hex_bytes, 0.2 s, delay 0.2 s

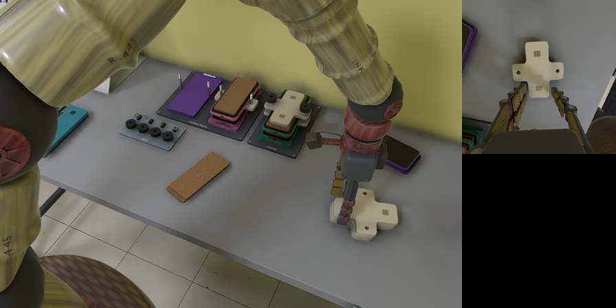R 211 702 513, 0 100 0, -17 0 -99, 58. Base. Camera 744, -2 73 68, 100 2 0

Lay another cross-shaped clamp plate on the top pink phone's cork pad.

800800800800800800ABF800800800
